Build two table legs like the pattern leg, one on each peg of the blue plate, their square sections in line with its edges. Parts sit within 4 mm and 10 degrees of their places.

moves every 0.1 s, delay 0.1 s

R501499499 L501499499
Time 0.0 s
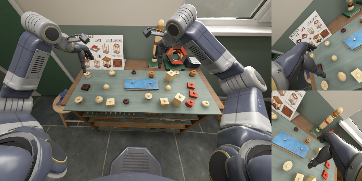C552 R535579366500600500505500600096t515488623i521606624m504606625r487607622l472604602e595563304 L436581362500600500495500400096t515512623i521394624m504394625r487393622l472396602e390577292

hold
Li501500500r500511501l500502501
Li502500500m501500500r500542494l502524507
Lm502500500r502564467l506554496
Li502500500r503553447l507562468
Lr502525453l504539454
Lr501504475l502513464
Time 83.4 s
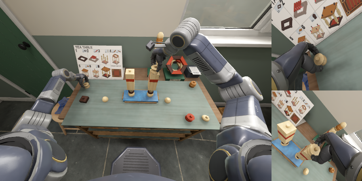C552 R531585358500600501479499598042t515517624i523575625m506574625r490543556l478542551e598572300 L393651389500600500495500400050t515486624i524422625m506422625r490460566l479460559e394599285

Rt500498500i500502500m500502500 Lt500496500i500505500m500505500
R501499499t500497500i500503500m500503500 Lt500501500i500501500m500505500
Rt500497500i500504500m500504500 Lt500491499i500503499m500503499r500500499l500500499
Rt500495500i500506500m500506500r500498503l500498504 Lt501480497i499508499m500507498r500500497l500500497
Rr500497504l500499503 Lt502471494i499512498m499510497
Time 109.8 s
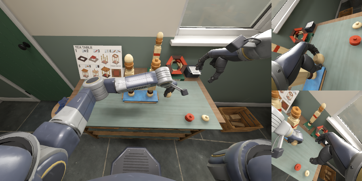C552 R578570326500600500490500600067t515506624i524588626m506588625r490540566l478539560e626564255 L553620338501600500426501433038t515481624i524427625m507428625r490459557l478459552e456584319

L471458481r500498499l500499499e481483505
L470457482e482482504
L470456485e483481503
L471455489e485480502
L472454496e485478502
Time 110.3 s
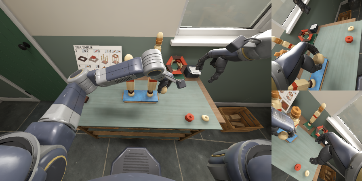C552 R578570326500600500490500600067t515506624i524588626m506588625r490540566l478539560e626564255 L537597329501600501426501433038t515481624i524427625m507428625r490457556l478458551e445575321

L475453503e489475501
L480453513
L485454522
L491459530
L498464536
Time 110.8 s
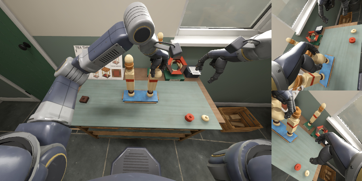C552 R578571326500600500491500600067t515506624i524588626m506588625r490540566l478539560e626564255 L527572336500600500426500433038t515481624i524427625m507428625r490457556l478458551e440563322

L503473541
L506482542e518483500
L507496533e514491500
L505507522501500500500e508500500
L502508511
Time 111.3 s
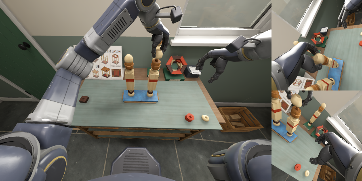C552 R578570326500600500491500600067t515506624i524588626m506588625r490540566l478539560e626564255 L530563356500600499426499433038t515481624i524427625m507428625r490457556l478458551e447554321

hold
hold
R499499498
hold
hold
L499504500
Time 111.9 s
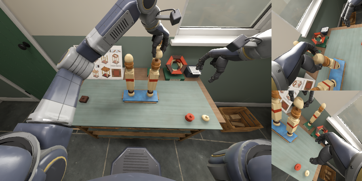C552 R578570326500600500491500600067t515506624i524588626m506588625r490540566l478539560e626563255 L531564358500600500425500433038t515481624i524427625m507428625r490457556l478458551e448554322

L499509500500500499500
L499511499
L499510499
L499508499
L499506498t501481496i499510498m499509497
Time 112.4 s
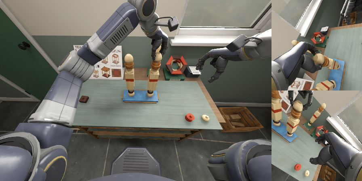C552 R578570326500600500491500600067t515506624i524588626m506588625r490540566l478539560e626563255 L531568359501600500426500433038t515481624i524427625m507428625r490457556l478458551e447557322

L499505498t500493499i500503499m500503499
L498503499t500501500i500499500m500499500
Lt500502500i500498500m501498500
L499499499t500503500i500497500m500497500
L499499499t500504500i500496500m500496500
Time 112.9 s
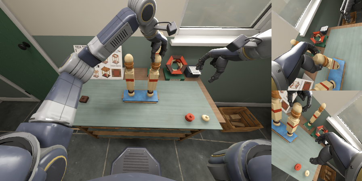C552 R578570326500600500491500600067t515506624i524588626m506588625r490540566l478539560e626563255 L531571359501600500426500433042t515483624i524425625m506426625r490457556l478458551e446559322

L499498499t500504500i500495500m500495500r500501502l500501501
L499490499t500510500i499489500m500489500r500502506l501503503
L497480498500499500500m500490500r500502504l501502506
L487473494500497500500r500502507l500501504
L475470490500495500500i500498500l500500502
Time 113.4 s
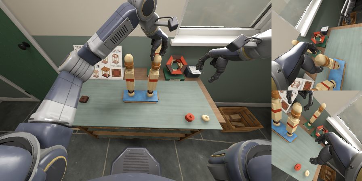C552 R578570326500600500491500600067t515506624i524588626m506588625r490540566l478539560e626563255 L530567359500600500426500433062t515492624i524415625m507415625r490459560l479460554e447556322

L462472487500493500500r500501505l500500502e474485496
L453478485500491500500r500500502
L449483483500490500500
L449488483499490500500l500500502
L449491483499490500500e461499488
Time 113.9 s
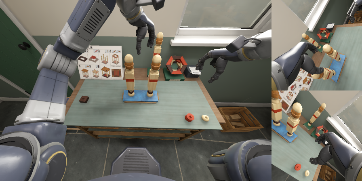C552 R578570326500600500491500600067t515506624i524588626m506588625r490540566l478539560e626564255 L510554353501600500436501423067t515494624i524413625m506412625r490460566l478460557e433551320

L448494482500489501500e455493482
L447497482500488501500e451489475
L447501482499488500500l501501501e453491471
L448504483499489500500e458502472
L448506483500489501500e464510474
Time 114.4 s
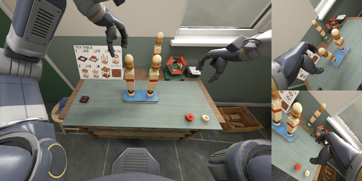C552 R578570326500600500491500600067t515506624i524588626m506588625r490540566l478539560e626564255 L481552344501600500455501411067t515494624i524413625m506412625r490460566l478460559e408548309

L449510483500489501500e466516473
L450513483499490500500e466512466
L453516484499491500500e464508457
L457518485500492501500e467504452
L467520488500494501500e474501454
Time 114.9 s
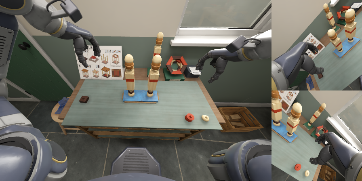C552 R578570326500600500490500600067t515506624i524588626m506588625r490540566l478539560e626564255 L454558336501600500473500404067t515494624i524413625m506412625r490460566l479461560e387554291

L478519492499496500500e483502465
L489512496499498500500
L497503499500499500500
hold
hold
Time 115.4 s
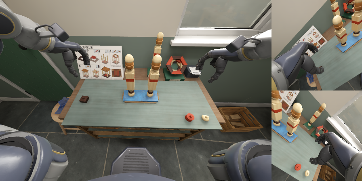C552 R578570326500600500490500600067t515506624i524588626m506588625r490540566l478539560e626564255 L443566333500600500480500402067t515494624i524413625m506412625r490460566l479461560e379556276

hold
hold
L500500498
hold
hold
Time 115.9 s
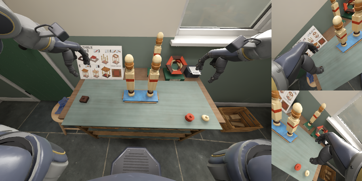C552 R578570326500600500491500600067t515506624i524588626m506588625r490540566l478539560e626564255 L443565333500600500480500402067t515494624i524413625m506412625r490460566l479461560e379555276

hold
hold
hold
hold
hold
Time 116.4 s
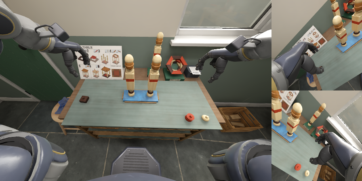C552 R578570326500600500491500600067t515506624i524588626m506588625r490540566l478539560e626564255 L443566333500600500480500402067t515494624i524413625m506412625r490460566l479461560e379555276

hold
hold
hold
hold
hold
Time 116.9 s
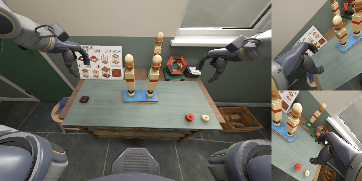C552 R578570326500600500491500600067t515506624i524588626m506588625r490540566l478539560e626564255 L443566333500600500480500402067t515494624i524413625m506412625r490460566l479461560e379555276

done
